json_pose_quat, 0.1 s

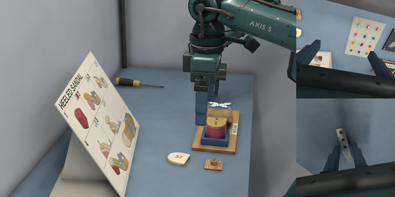R 418 -337 25, 0 -29 -96, 100 1 0, 28. L 349 449 307, 0 0 -100, 0 100 0, 110. Base. Camera 252 1291 683, 23 -89 -39, -97 -24 -2
{"right": {"position": [0.418, -0.337, 0.025], "rotation": [0.104, 0.695, 0.704, -0.103], "gripper": 0.028}, "left": {"position": [0.349, 0.449, 0.307], "rotation": [0.000, 0.000, 1.000, 0.000], "gripper": 0.110}, "base": [0.000, 0.000, 0.000]}

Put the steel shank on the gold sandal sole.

{"right": {"position": [0.418, -0.339, 0.024]}}
